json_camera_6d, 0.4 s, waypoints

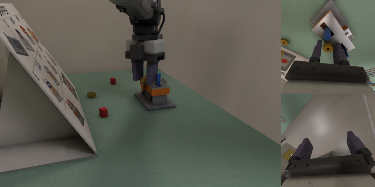R 368 -296 672, -12 96 25, 15 -24 96, 94. L 11 -47 699, -1 94 33, 83 19 -53, 32. Base. Camera 264, 1 -94 -33
{"right": {"position": [0.368, -0.296, 0.672], "rotation": [-0.982, -0.155, 0.112, 0.147, -0.235, 0.961], "gripper": 0.094}, "left": {"position": [0.011, -0.047, 0.699], "rotation": [0.563, -0.270, 0.781, 0.827, 0.190, -0.530], "gripper": 0.032}, "base": [0.000, 0.000, 0.000]}

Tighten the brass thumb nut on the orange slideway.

{"right": {"position": [0.368, -0.295, 0.672], "rotation": [-0.982, -0.155, 0.112, 0.147, -0.235, 0.961], "gripper": 0.094}, "left": {"position": [0.012, -0.047, 0.699], "rotation": [-0.228, -0.327, 0.917, 0.974, -0.066, 0.219], "gripper": 0.032}, "base": [0.000, 0.000, 0.000]}
